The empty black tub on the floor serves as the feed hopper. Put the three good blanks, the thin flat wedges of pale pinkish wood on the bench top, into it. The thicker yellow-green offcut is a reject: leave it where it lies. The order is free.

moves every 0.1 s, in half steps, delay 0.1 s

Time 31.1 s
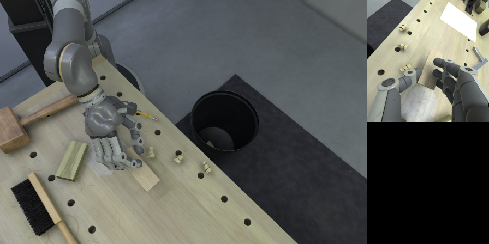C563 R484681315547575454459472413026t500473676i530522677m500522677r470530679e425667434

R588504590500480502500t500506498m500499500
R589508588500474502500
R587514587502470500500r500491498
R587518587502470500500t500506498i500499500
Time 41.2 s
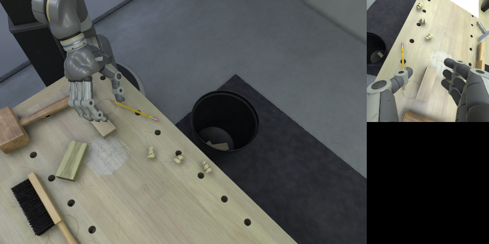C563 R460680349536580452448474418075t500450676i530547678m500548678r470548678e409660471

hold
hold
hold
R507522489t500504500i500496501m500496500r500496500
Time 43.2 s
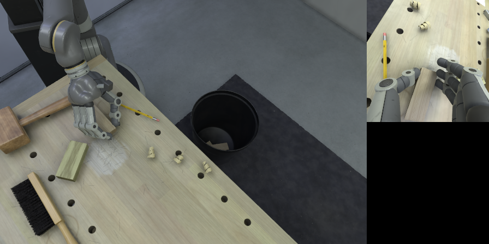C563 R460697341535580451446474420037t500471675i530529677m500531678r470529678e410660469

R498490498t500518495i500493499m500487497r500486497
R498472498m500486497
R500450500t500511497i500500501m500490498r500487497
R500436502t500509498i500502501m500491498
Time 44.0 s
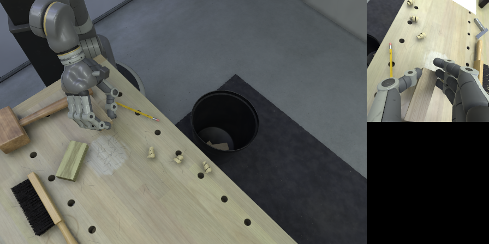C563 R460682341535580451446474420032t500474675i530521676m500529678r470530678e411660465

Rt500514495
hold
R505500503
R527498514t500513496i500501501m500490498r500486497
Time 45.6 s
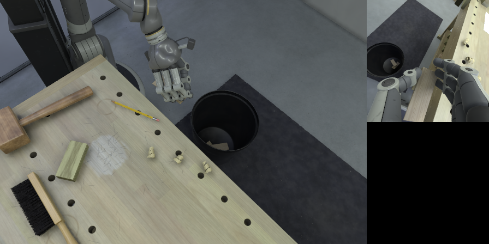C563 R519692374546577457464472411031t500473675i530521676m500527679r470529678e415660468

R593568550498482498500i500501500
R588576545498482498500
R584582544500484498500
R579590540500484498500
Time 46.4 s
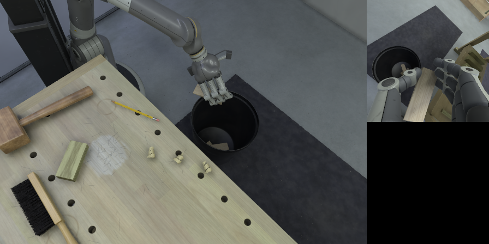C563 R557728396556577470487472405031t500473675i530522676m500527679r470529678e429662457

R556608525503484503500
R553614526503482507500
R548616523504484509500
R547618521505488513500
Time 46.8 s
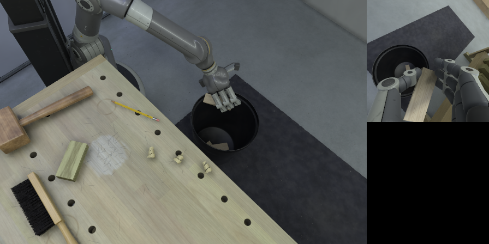C563 R570752403557579478501473404031t500473675i530522676m500527679r470529678e441667447

R541618518505490515500e576550456
R539620517505492515500e575556459
R534620514507496516500e577560468
R531622515507498516500e579564477
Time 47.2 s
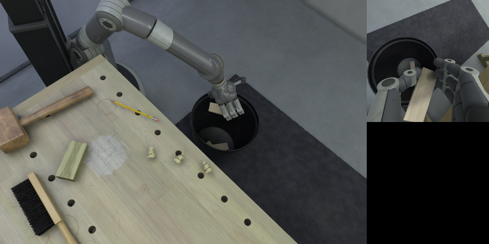C563 R580779408549586486511477403031t500473675i530522676m500527679r470529678e458678438

R528622512505500515500e578568483
R524624512504500517500e573574486
R522624511503500515500e571580487
R521624509503500513500
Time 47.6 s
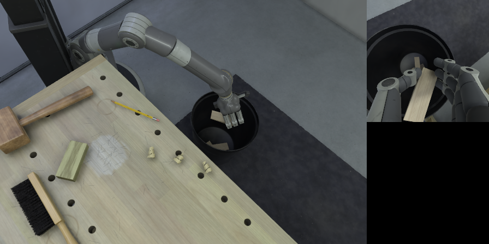C563 R586806412537592490515483403031t500473675i530522676m500527679r470529678e476694433

R519622508503500513500
R513626507504500511500
R511628507503500507500
R509626504
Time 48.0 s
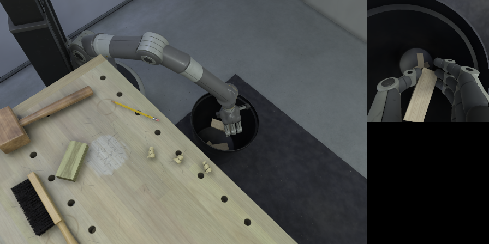C563 R590835414527596493517488402031t500473675i530522676m500527679r470529678e490714432

R506624501500500500500
R504624501500500500500e530596494
R504626501e522600495
R502624500e516600500
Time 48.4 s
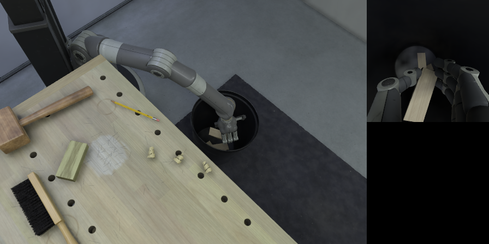C563 R591863414524597493517489402031t500473675i530522676m500527679r470529678e498735432

R500618500e511598505
R500602500
R500586498
R502566498
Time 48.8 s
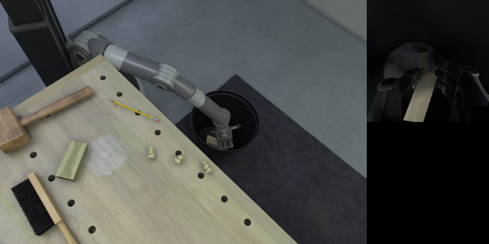C563 R591890415524597493517489402031t500473675i530522676m500527679r470529678e501758432

R500550498
R500526498
Rt500509497m500494498
Rt500507498i500501501m500495498r500491498
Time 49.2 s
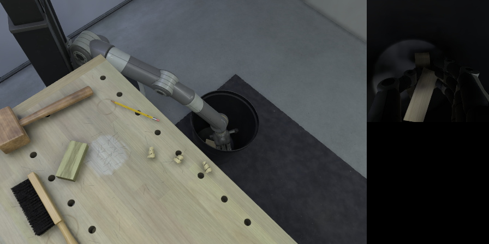C563 R591901414524597493517489402031t500473675i530522676m500527679r470529678e501770434

hold
hold
hold
R500500500t500504499m500498499r500495499
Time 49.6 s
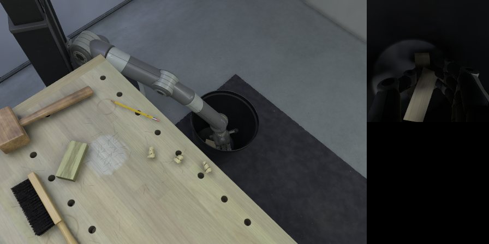C563 R591901414525597493517489402032t500472676i530523677m500527678r470529678e501770434

R500502500t500501500m500500501r500499500
Rt500499500i500501500m500502500r500502500
R502502500t500497500i500503500m500503500r500503500
Rt500496500i500505500m500504500r500504500
R500498502t500491500i500510500m500509500r500507500
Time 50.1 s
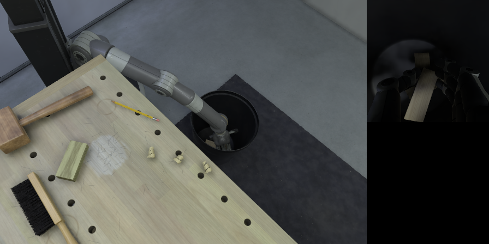C563 R591902414525597493517489402035t500471676i530524677m500529678r470532679e501770434

R498480502t500484500i500518501m500516500r500514500
R498460500t500483500i500519501m500516500r500514500
R500440498
R500430500
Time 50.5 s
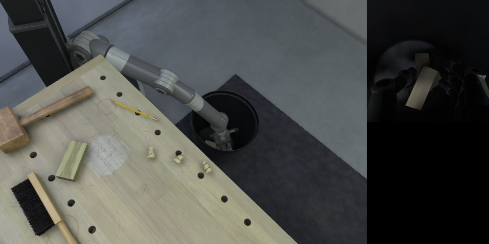C563 R591897414525597493517488402062t500458676i530540678m500543679r470543679e501765433

R500412500r500501500
R500400500t500498500e490412490
R502390500i500501500e488412491
R502386502e480408498
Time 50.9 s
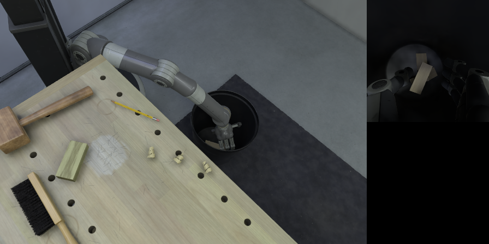C563 R591878414525596493517488402073t500451676i530547678m500548678r470548679e500747432

R501382504e481414502
R501382504501500504500e481424504
R504382509502500509500
R505384513502500509500
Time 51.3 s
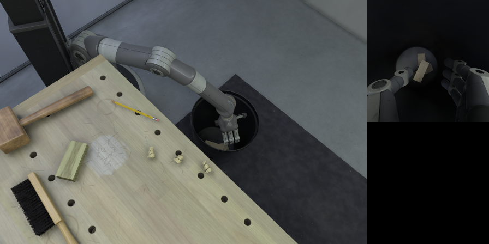C563 R591853415525597493517489402074t500451676i530547678m500548678r470548679e496727432

R508384518504500509500
R508382518504500509500
R509384523502500509500
R510386527502500509500e493470521
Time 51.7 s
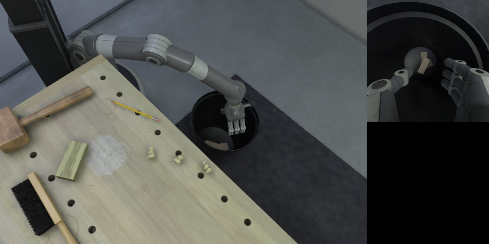C563 R592827418519598495517492402074t500451676i530547678m500548678r470548679e492715436

R510394529502500509500
R510404527
R509424523502498502500
R505450515
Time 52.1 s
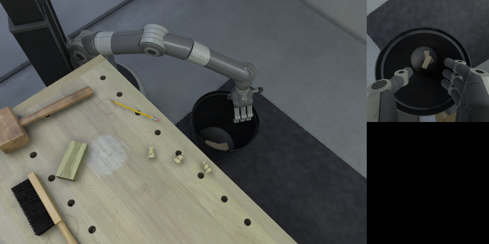C563 R594803424514599496517493402074t500451676i530547678m500548678r470548679e490708441

R503476507
hold
hold
hold
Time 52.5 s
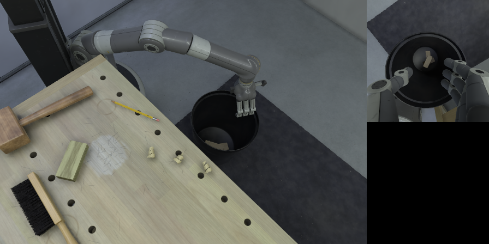C563 R595796426514599496518494402074t500451676i530547678m500548678r470548679e490706442

hold
R500500500
hold
hold
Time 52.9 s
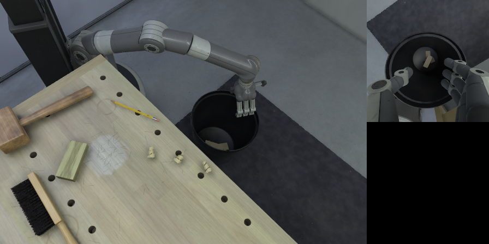C563 R595796426514599496518494402074t500451676i530547678m500548678r470548679e490707442

hold
hold
hold
hold
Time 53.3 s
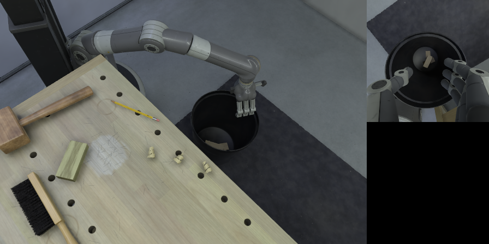C563 R595796426514599496518494402074t500450676i530547678m500548678r470548679e490707442

done
